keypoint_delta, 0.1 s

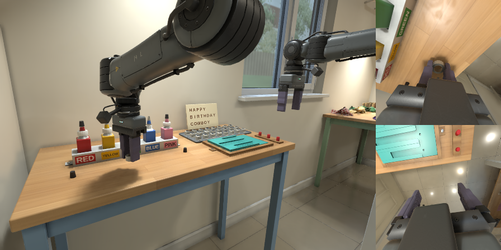R 395 89 729, 0 100 0, 83 0 56, 94. L -169 218 534, 0 100 0, 82 0 -57, 29. Base. Camera 269, 0 22 98, 100 -2 0

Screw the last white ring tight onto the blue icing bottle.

R500500500 L503474514500500521497500476 B500500500
